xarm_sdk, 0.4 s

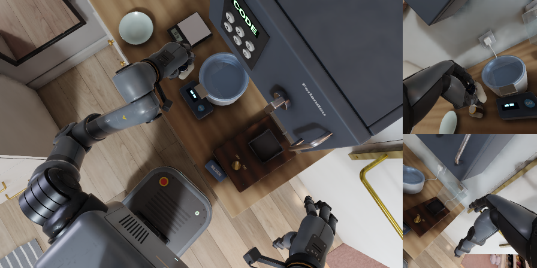R 386 -202 1208, 0 0 -100, 100 0 0, 96, tips 17 -13 122, 29 106 123, 6 107 125, -18 107 121. L 507 264 1041, 17 -1 -99, -98 -7 -17, 27, tips 16 -25 123, 25 -68 125, 6 -69 124, -14 -63 121. Camera 339 35 1906, 7 7 -100, 68 -73 0
right.set_servo_cartesian([386.1, -201.5, 1207.9, -180.0, -0.1, 89.9])
right.set_gripper_position(850)
right.move_thumb(16.8, -12.7, 121.9)
right.move_index(29.1, 106.0, 123.5)
right.move_middle(5.6, 107.0, 124.6)
right.move_ring(-18.0, 106.8, 121.1)
left.set_servo_cartesian([506.8, 263.6, 1041.3, -170.4, -1.2, -86.2])
left.set_gripper_position(240)
left.move_thumb(16.5, -25.2, 123.3)
left.move_index(25.5, -68.3, 124.6)
left.move_middle(5.6, -69.5, 124.4)
left.move_ring(-14.0, -63.3, 120.8)

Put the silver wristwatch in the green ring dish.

right.set_servo_cartesian([385.9, -201.6, 1207.9, -180.0, 0.0, 89.9])
left.set_servo_cartesian([513.0, 363.2, 1038.9, -172.4, -1.1, -81.3])
left.set_gripper_position(108)
left.move_thumb(18.7, -42.3, 118.7)
left.move_index(24.5, -56.9, 121.6)
left.move_middle(5.6, -63.0, 122.4)
left.move_ring(-14.2, -63.2, 120.8)
